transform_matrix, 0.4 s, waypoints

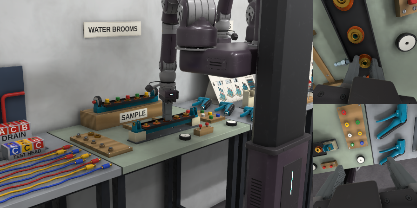R 377 -357 1076, 0 0 -100, 0 -100 0, 94. L 384 -6 873, 1 0 -100, -89 46 0, 25. Base. Camera -739 1107 1298, 71 -66 -23, -68 -73 0
right matrix: 1.000 0.000 -0.002 0.377 0.000 -1.000 0.001 -0.357 -0.002 -0.001 -1.000 1.076; gripper: 0.094
left matrix: -0.460 -0.888 0.005 0.384 -0.888 0.460 0.002 -0.006 -0.004 -0.004 -1.000 0.873; gripper: 0.025
base: 0.000 0.000 0.000

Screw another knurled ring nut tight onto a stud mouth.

right matrix: 1.000 0.000 -0.002 0.377 0.000 -1.000 0.000 -0.357 -0.002 0.000 -1.000 1.076
left matrix: -0.539 -0.842 0.015 0.384 -0.842 0.539 0.003 -0.006 -0.011 -0.011 -1.000 0.873; gripper: 0.016
